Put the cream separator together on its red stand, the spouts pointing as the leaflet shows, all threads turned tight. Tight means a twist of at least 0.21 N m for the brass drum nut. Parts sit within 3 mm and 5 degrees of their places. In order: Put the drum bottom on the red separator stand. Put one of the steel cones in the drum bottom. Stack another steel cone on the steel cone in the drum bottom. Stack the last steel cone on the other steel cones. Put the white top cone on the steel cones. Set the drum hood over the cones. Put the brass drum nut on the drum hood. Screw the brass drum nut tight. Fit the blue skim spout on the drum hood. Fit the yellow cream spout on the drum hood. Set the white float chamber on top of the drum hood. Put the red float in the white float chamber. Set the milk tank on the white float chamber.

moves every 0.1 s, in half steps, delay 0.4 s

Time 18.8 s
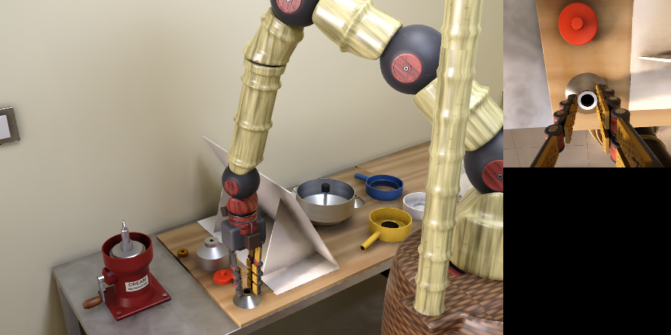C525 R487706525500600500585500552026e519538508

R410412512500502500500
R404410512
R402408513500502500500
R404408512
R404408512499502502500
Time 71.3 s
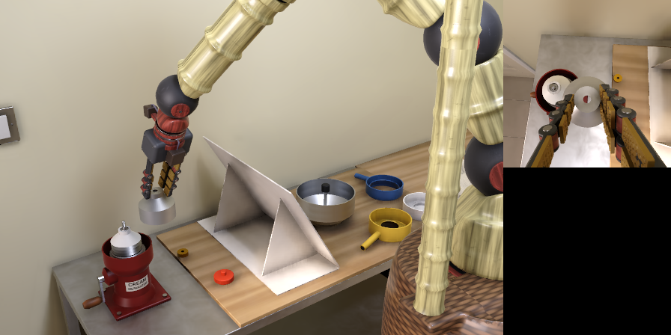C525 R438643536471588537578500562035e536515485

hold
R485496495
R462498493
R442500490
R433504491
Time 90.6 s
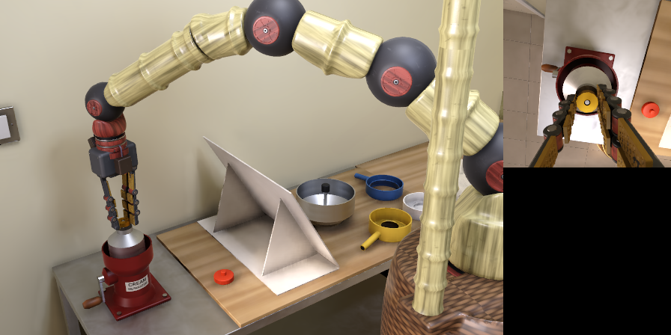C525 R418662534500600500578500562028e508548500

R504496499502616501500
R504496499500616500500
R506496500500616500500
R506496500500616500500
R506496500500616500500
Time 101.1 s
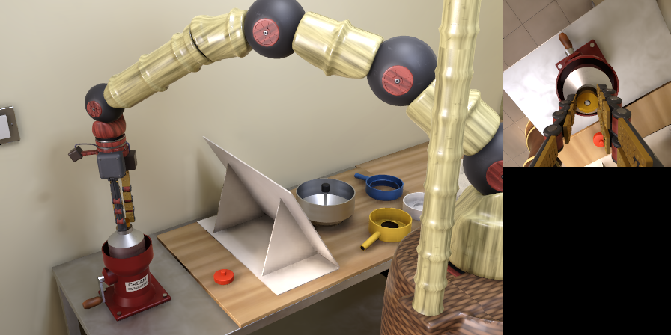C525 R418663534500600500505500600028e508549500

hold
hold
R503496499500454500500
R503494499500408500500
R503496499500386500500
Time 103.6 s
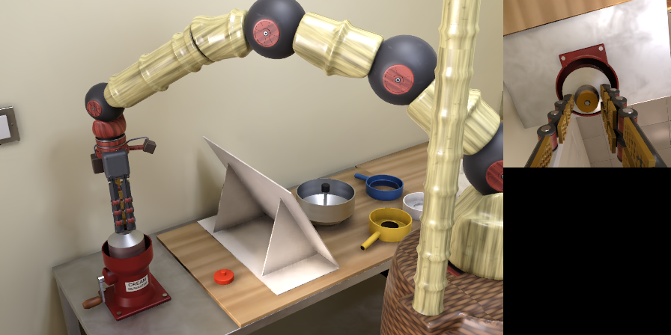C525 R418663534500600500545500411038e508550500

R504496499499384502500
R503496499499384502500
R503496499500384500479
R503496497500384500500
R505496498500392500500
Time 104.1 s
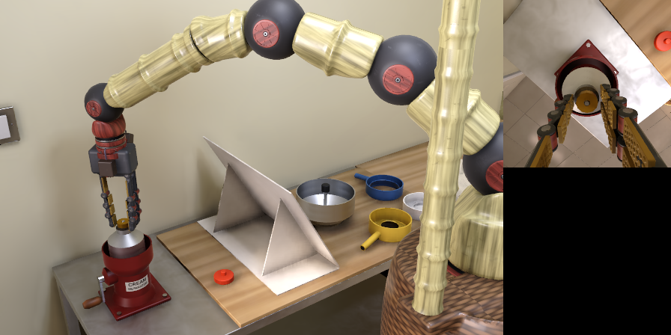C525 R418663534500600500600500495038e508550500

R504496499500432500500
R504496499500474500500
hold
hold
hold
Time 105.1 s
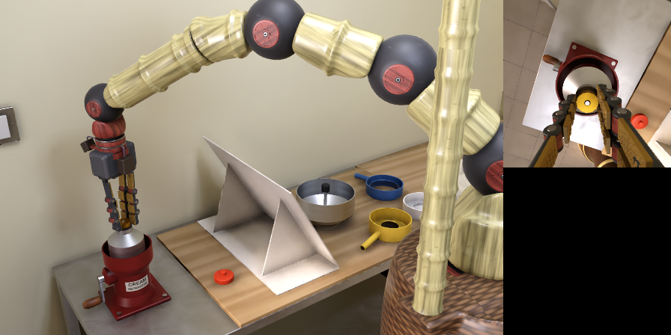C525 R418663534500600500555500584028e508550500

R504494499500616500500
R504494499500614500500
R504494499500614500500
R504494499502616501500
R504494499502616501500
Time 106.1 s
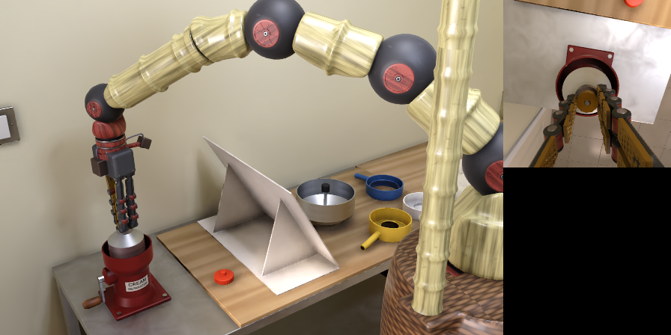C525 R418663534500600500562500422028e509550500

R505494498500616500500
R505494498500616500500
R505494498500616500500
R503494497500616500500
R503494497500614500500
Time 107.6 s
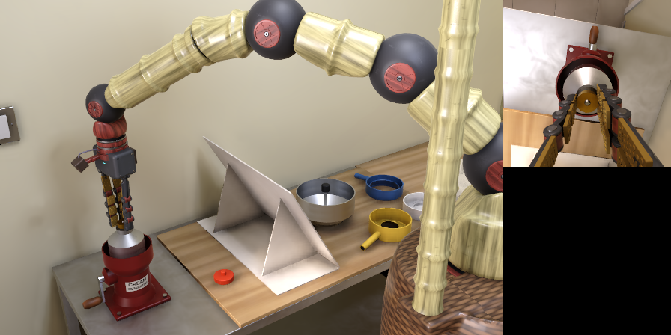C525 R418663534500600500438500578028e509550500

hold
R505498498500504500500
hold
hold
hold
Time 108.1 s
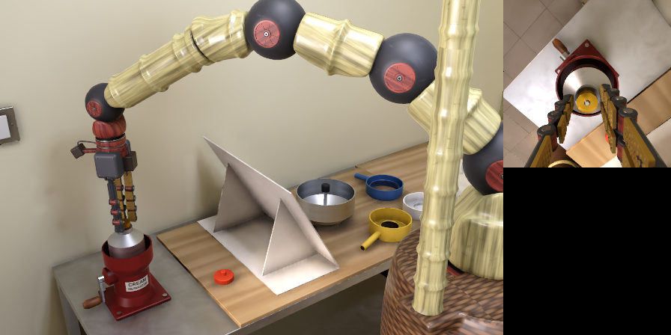C525 R418663534500600500516500599038e509550500

R504496499500454500500
R504496499500406500500
R503496499500386500500
R503496499500384500500
R503496499500384500500
R504494499500384500500
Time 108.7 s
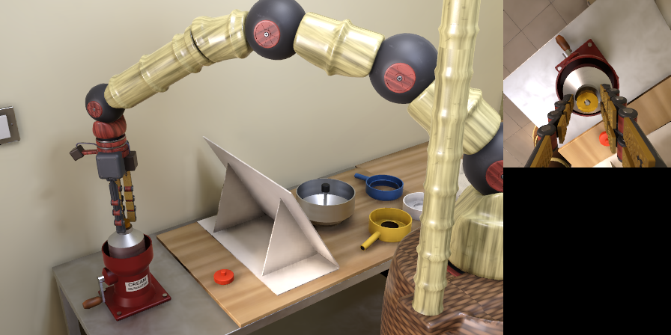C525 R418663534500600500494500600038e509550500

R504494499500384500500
R504494499500384500500
R503496499500384500500
R503496499500384500500
R503496499500384500500
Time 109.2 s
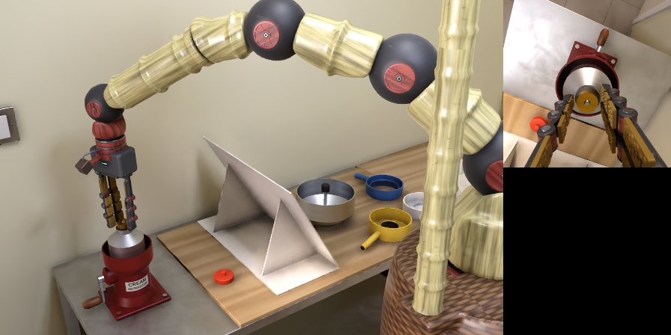C525 R418663534500600500411500545038e509550500

R504496499500384500500
R505496498500384500500
R505496498500384500500
R503496499500384500500
R503496499500386500500
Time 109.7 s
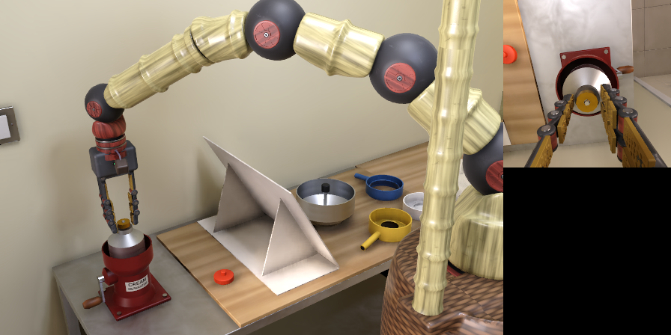C525 R418663534500600500417500444038e509550500

R503496499500386500500
R503496499500384500500
R504494499500384500500
R504494499500384500500
R503496499500384500500
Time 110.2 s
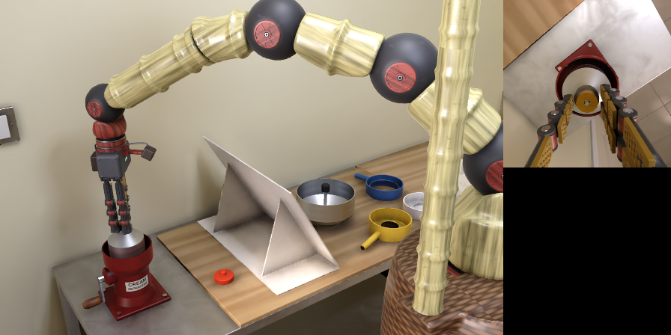C525 R418663534500600500507500400038e509550500

R503496499500384500500
R503496497500384500500
R505494498500384500479
R505496498500384500500
R503496499500392500500
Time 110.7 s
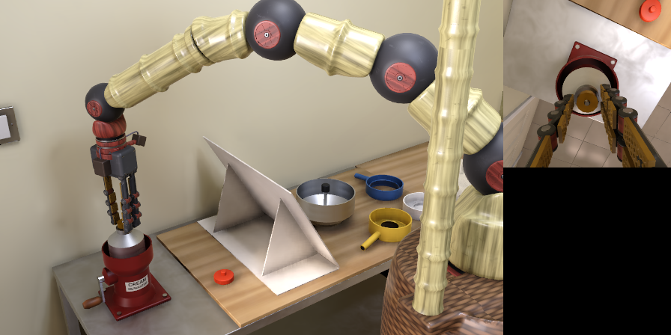C525 R418663534500600500590500457038e509550500

R503496499500432500500
R503496499499474502500
hold
hold
hold
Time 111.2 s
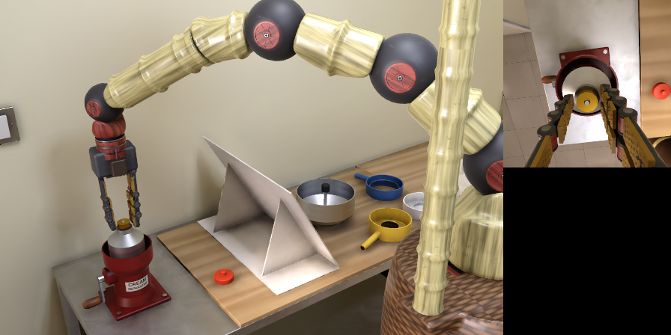C525 R418663534500600500585500552036e509550500

hold
R504496499500544500500
R504496499500590500500
R504496499500610500500
R504498499500610500500
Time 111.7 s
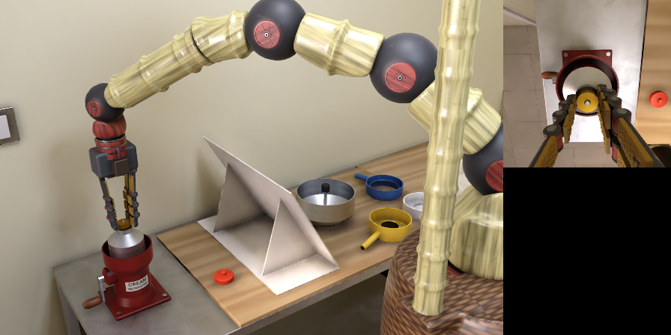C525 R418663534500600500583500556028e509550500

R504498499500610500500
R505498498500610500500
R505498498500612500500
R505500498500612500500
R505500498500610500500
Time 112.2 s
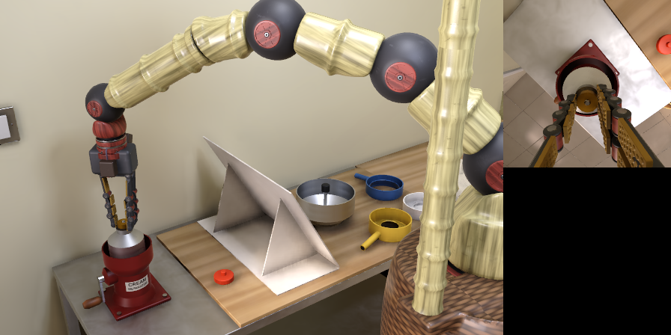C525 R418663534499600500598501479028e509550500

R505500498500610500500
R505500498500612500500
R505500498500612500500
R503502497500610500500
R503502497500610500500
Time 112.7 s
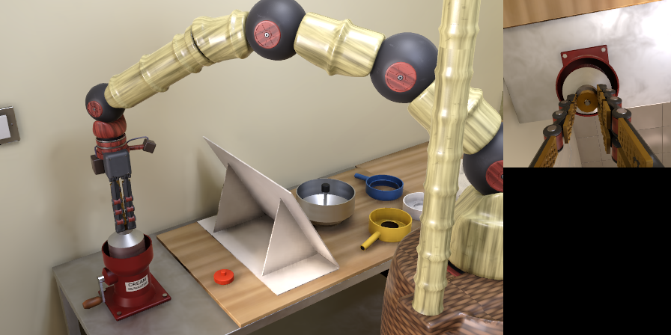C525 R418663534499600500534500406028e509550500

R503502497500610500500
R503502497500612500500
R503502499500612500500
R503502499500612500500
R503502499500612500500
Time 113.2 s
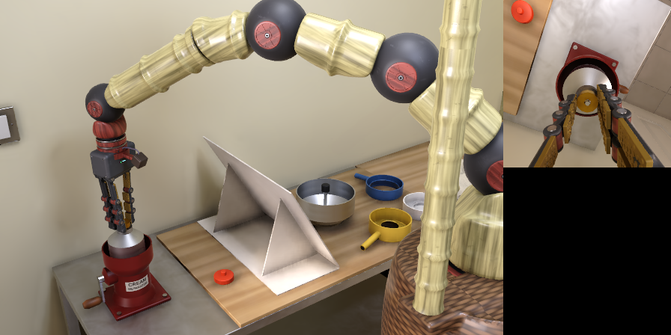C525 R418663534500600500439500421028e509550500

R504500499502608501500
R504500499500596500500
R503500499500580500500
R503500499500568500500
R504500499500560500500
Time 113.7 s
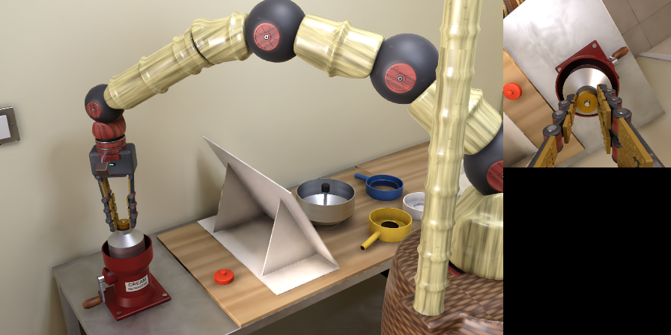C525 R418663534500600500400500508029e508551500

R503500499500556500500
R503500499500556500500
R501500496500552500500
R501500498500546500500
R501500498500536500500
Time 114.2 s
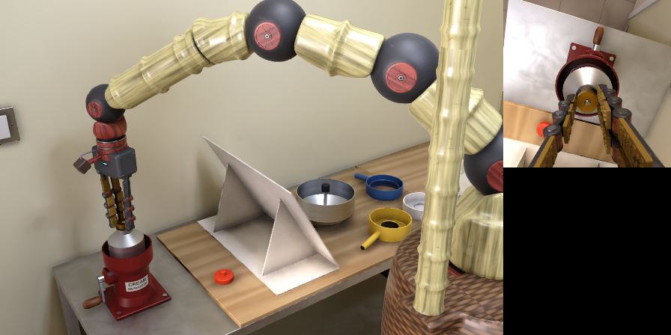C525 R418663535500600500426500567028e509551500

R503500499500526500500
R503500499500518500500
R504500499500512500500
Re490506503
hold
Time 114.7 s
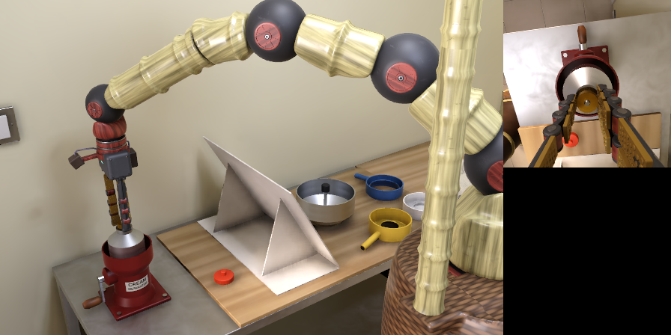C525 R418663534500600500455500589028e508551500

hold
hold
R504500499500502500515
hold
hold
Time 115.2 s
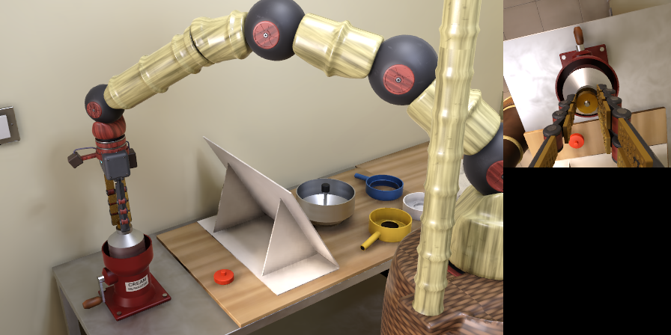C525 R417663534500600500461500592028e508550500

hold
hold
hold
hold
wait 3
R507466498500498500540
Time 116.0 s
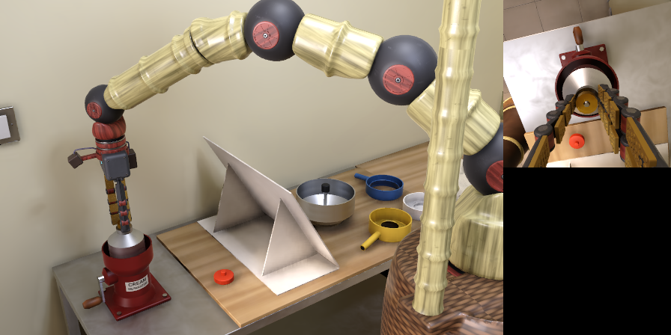C525 R417664534500600500462500592042e508550500

R512438502500496500540
R532428518501490503540
R562448535500484500540
R588460555500482500540
R603466569500480500540
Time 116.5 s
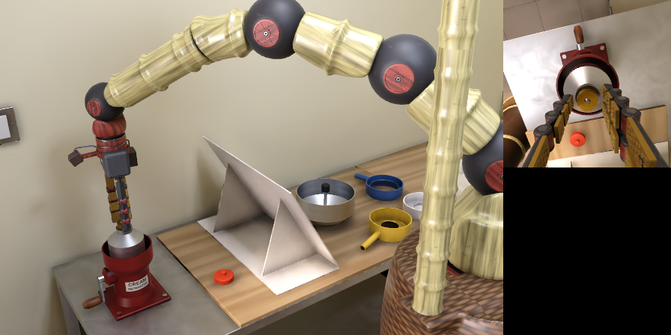C525 R418660535500600500461500592043e509550500

R612468572501480498540
R612466572501478498540
R611462570501476498540
R609458569501474498540
R611458570501474498540
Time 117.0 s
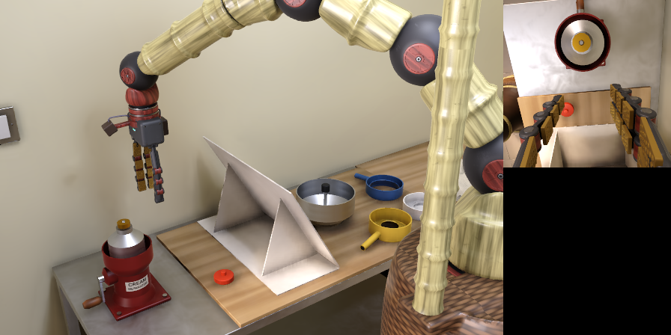C525 R437649547499600500448499586070e522534503

R612460572499472497500
R614468573499470497500
R613476575501470498500
R613490575501470498500
R614500573501470498500
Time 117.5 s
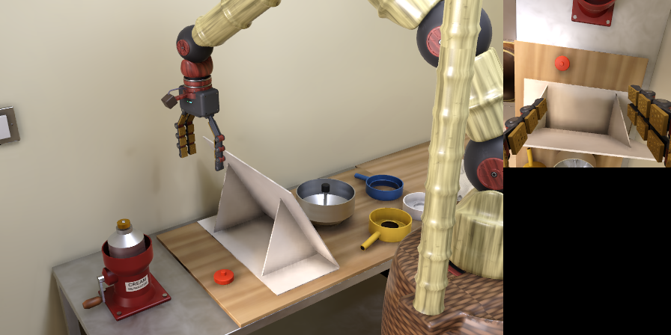C525 R466640566499600500430499572114e539522509

R614516573501468498500
R612524572501468498500
R609538569501470498500
R605548568503470499500
R603556567503470499500
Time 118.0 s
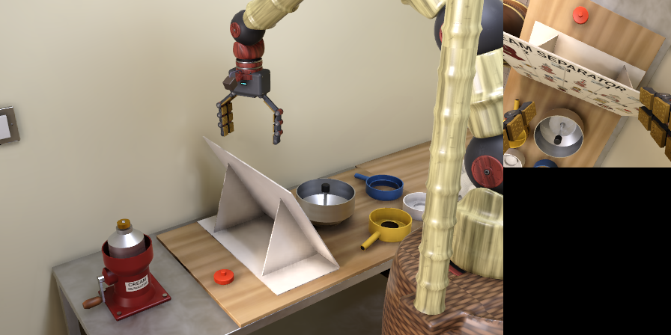C525 R495637586499600500413499550132e555516515

R602562565501470498500
R600566564500470500500
R600564566502470501500
R601562566503472499500
R602560565503472499500
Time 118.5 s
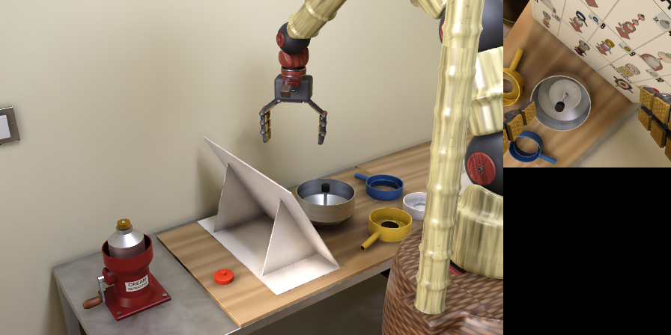C525 R523649605499600500403500523132e564520527

R601558566503472499500
R601556566503474499500
R601558566503476499500
R601558566503476499500
R601558566503478499500
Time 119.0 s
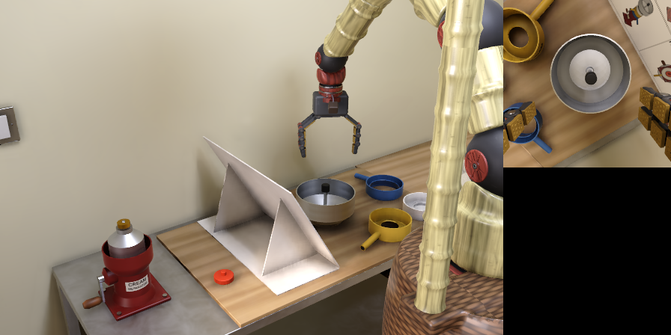C525 R549667623499600499400499496132e574531542

R600556564503480499500
R593554561503482499500
R584550556503484499500
R568540546503490499500
R552528534503494499500
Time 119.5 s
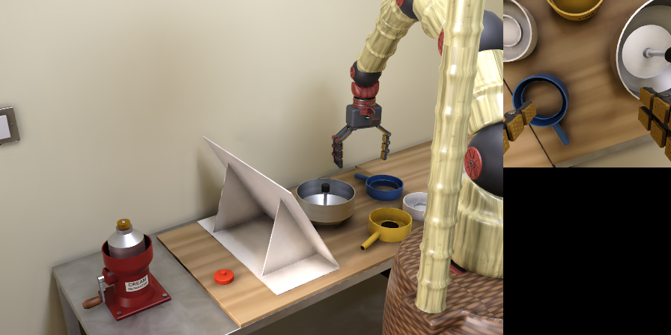C525 R575683641500600499403499475132e586547557

R525512518503496499500
R507500505
hold
hold
hold
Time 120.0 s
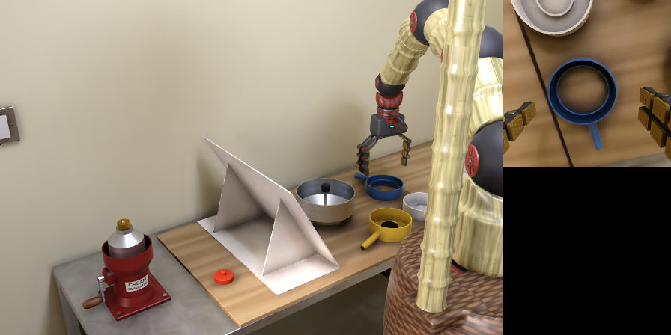C525 R594694653500600499407499464132e597564566

hold
R496496499
R494496498
hold
hold
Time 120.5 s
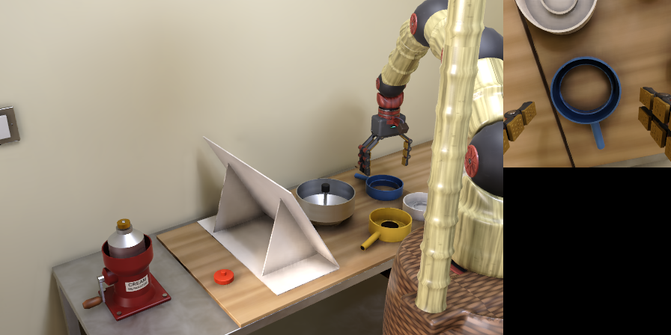C525 R594694654500600500407500464132e597565567

hold
R503518499
R503542499
R503560497
R503554499502500501500
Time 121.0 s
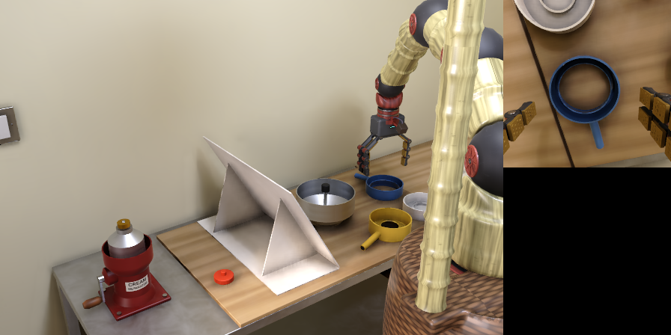C525 R594695654500600500407500464132e597565567

R501542496
R499526497
R499514497
R499504497
R499498497
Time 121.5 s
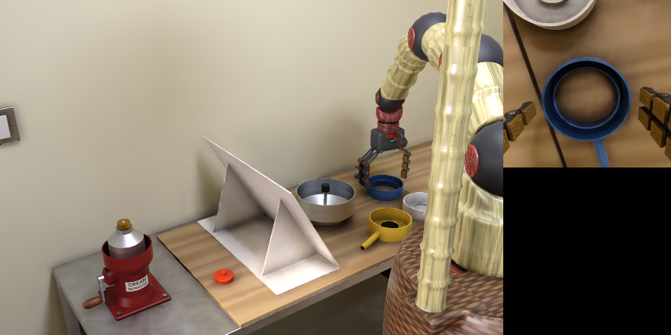C525 R595707654500600500407500464132e597573569

R499498497500500500478
hold
hold
hold
hold
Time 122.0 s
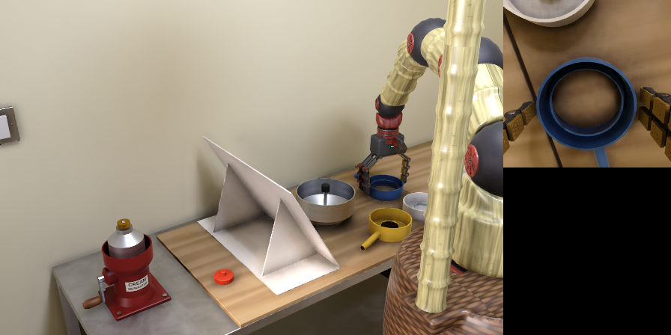C525 R595710654500600500407500464132e597576570

hold
hold
hold
hold
hold
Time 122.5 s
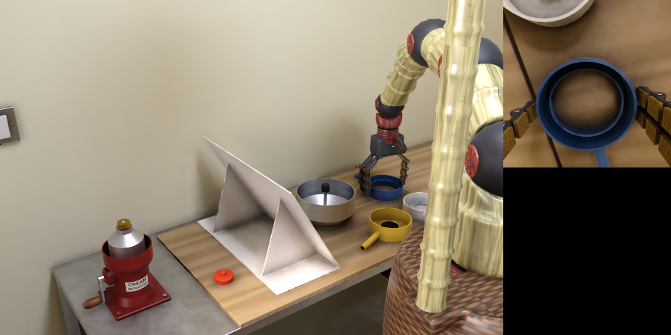C525 R595710654500600500407500464120e597576570

R496466492500502500494
R488436487500506500500
R463410474501512498500
R438410454500516500500
R417414442500518500500
R406418436498520499500
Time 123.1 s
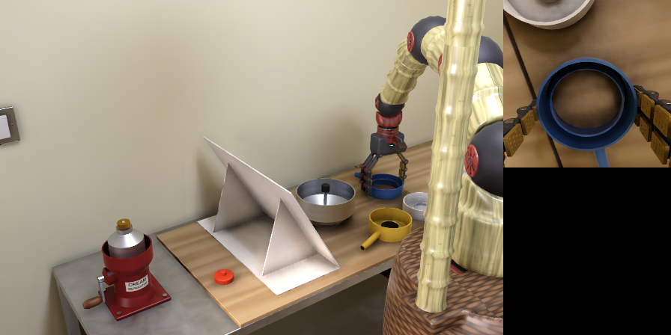C525 R594707654500600500406500465114e597575570

R401424432498522499500
R401424432497522501500
R404424431497524501500
R403422433497528501500
R403422433497530501500
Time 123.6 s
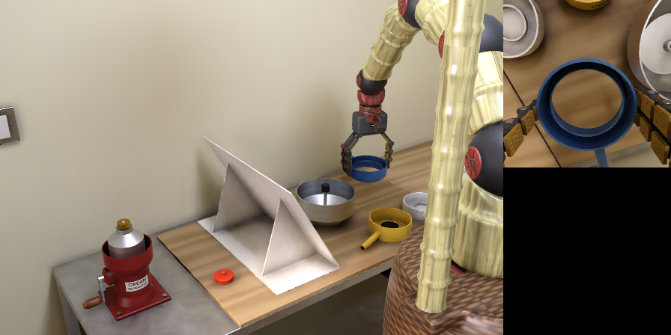C525 R575686641501600501402501480114e588552560

R403422433499530502500
R401424432499530502500
R401424432497532501500
R401426432497532501500
R399430432499532502500
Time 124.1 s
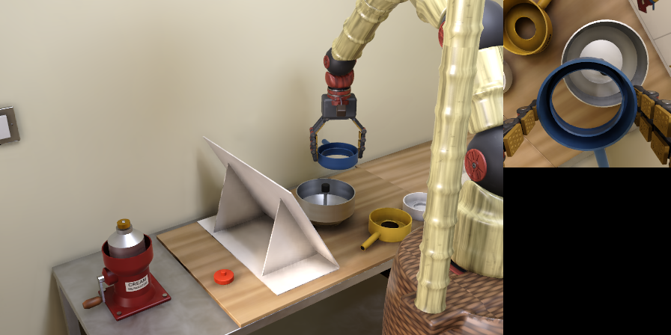C525 R550667624500600501400500504114e576534545

R398434429500532500500
R398436429500532500500
R396442428497532501500
R396448428497532501500
R394456430499532502500
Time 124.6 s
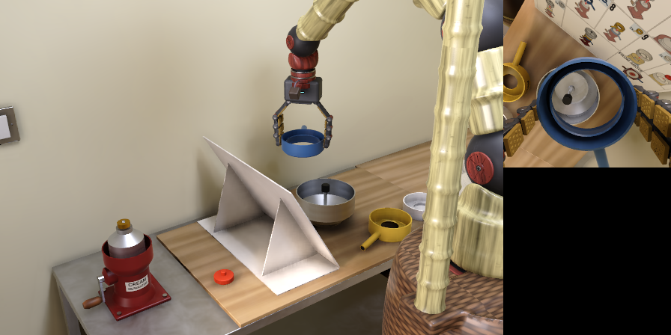C525 R524649606500600501406500533114e567522529

R390464426499530502500
R389476424499530502500
R389486424499530502500
R389496424499528502500
R389504424499526502500
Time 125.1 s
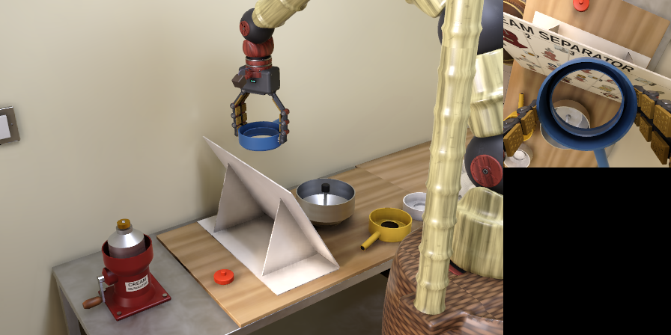C525 R496636587501600501419500559114e557516517

R389516424499524502500
R391524425499524502500
R395532426501522503500
R397538427501522504500
R399544427501520504500
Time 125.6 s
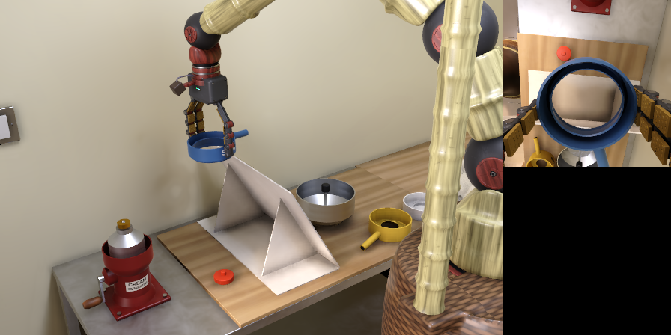C525 R466635567501600500437500578114e543520509

R400548430499518502500
R405550434499516502500
R414546439499514502500
R429536449501510504500
R448522460501508504500
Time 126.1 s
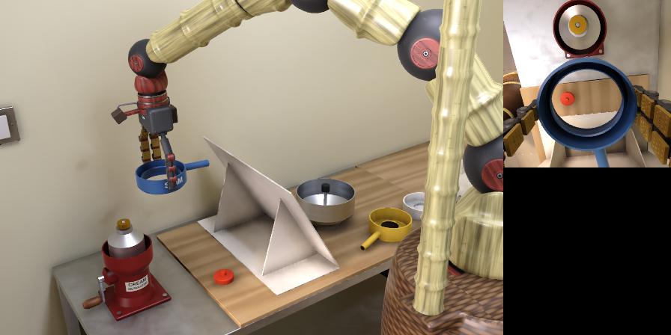C525 R437645548501600500454500589114e525531504

R475508480
R496500494
R504496501
hold
R503500499
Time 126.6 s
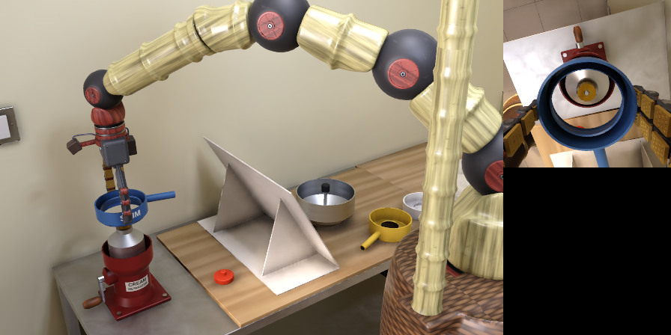C525 R418656534500600500464500593114e511546499

R506520500
R509542503500498500500
R509558503
R506560502
R504552499
